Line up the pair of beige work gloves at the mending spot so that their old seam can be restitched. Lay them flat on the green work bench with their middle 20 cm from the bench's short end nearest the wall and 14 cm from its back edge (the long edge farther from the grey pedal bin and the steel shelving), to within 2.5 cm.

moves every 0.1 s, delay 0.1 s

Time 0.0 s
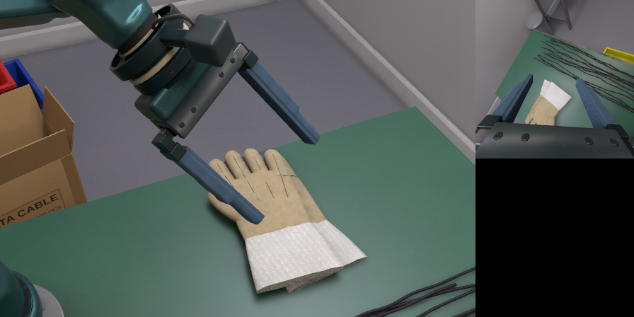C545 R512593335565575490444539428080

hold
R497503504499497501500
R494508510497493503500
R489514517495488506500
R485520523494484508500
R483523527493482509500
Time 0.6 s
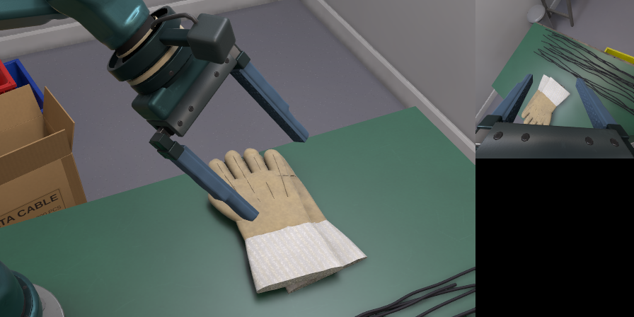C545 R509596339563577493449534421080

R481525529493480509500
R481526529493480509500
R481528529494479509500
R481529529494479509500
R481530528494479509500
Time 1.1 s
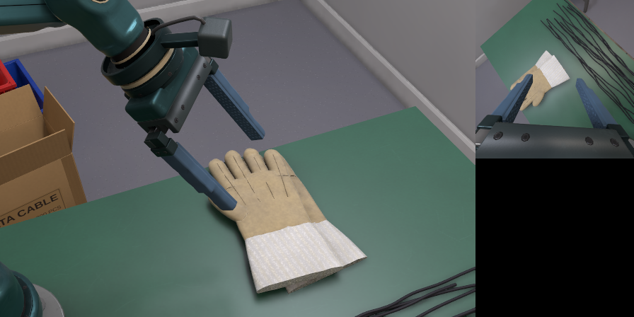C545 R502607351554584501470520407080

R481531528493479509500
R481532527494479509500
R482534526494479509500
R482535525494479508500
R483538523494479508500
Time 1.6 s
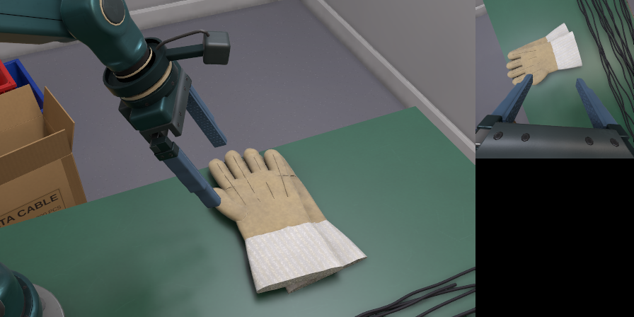C545 R494620362541591507498508400080

R484540521495479508500
R486542518495479508500
R488543515495479508500
R491539511496482507500
R494532506497486505500
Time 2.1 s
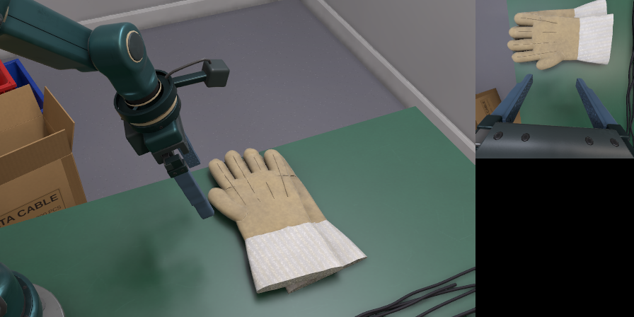C545 R488638371528595509528501404080

R497521503498491503500
R499511501499495502500
hold
R500501500
hold
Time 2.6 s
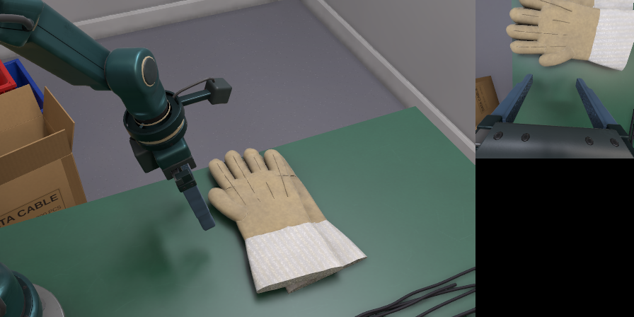C545 R487645372523597510539500408080

hold
R499510500499499501500
R498520501499499502500
R502525501
R507522502
R514515504501500499500
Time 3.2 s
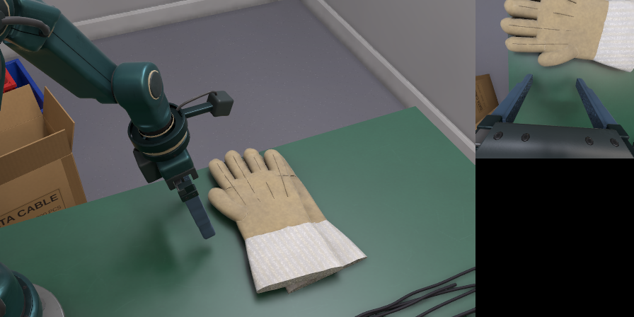C545 R487651372521597509539500408080

R518507506501500497500
R522502506502500496500
R525500507502500496500
R530499508502500495500
R536499510502500495500
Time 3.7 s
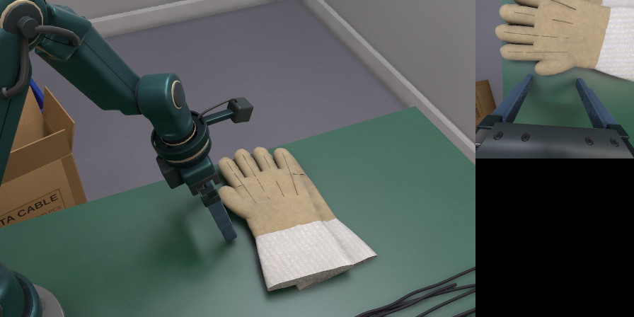C545 R495654374525596511539500408080

R542498511502500495500
R546498513502500495500
R548498513502500495500
R547499513502500495500
R542499511
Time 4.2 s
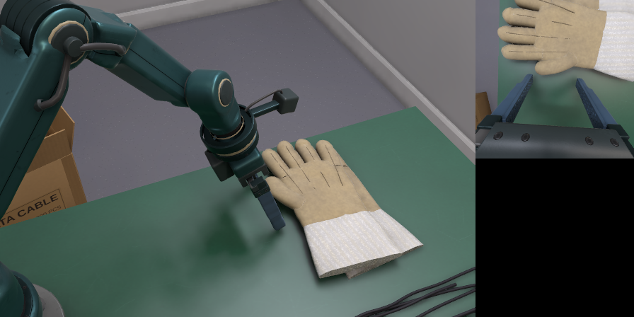C545 R513653379531594514539500408080

R535499509
R528499507501500498500
R520499506
R513499504
R506500502
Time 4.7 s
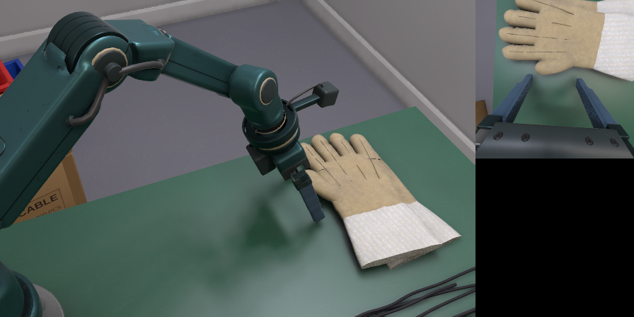C545 R525653383534593515539500408080

hold
hold
hold
R490494497
R480486495
R472473493
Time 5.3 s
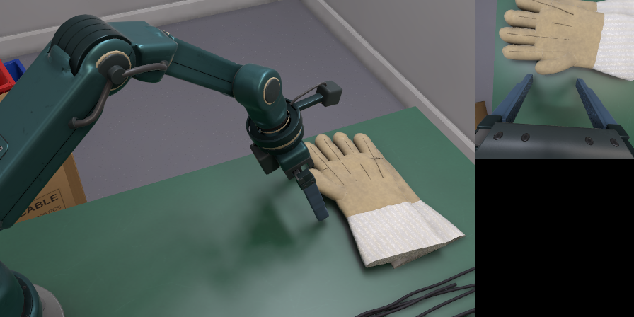C545 R526653383534593515539500408080

R470464492
R473456493
R478454494
R484459496
R490468497
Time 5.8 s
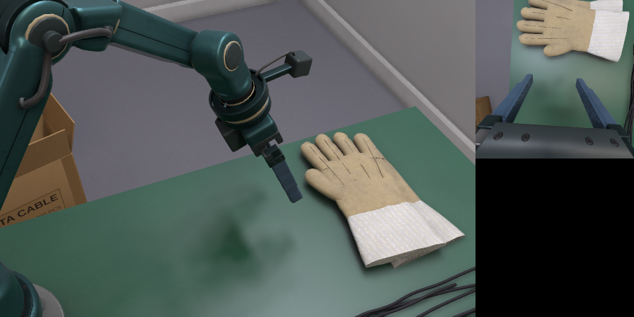C545 R515638380535592515539500408080

R495480498
hold
R499497500
hold
hold
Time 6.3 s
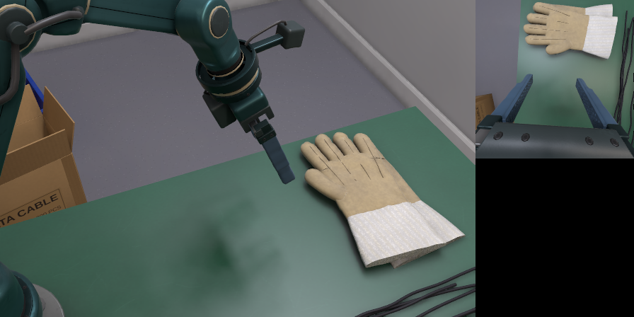C545 R512629379534593515539500408080

hold
hold
hold
hold
hold
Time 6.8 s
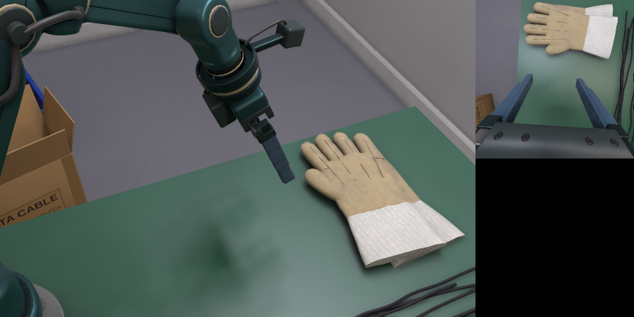C545 R512629379534593515539500408080

hold
hold
hold
hold
hold
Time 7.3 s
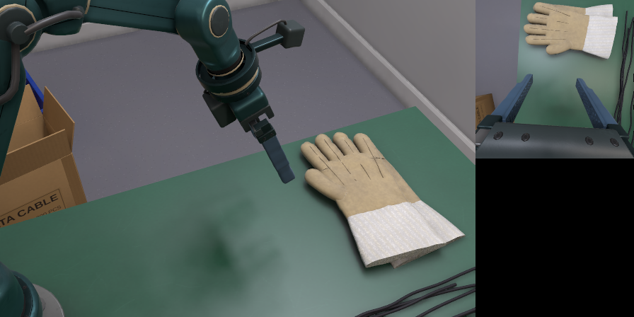C545 R512629379534593515539500408080

done
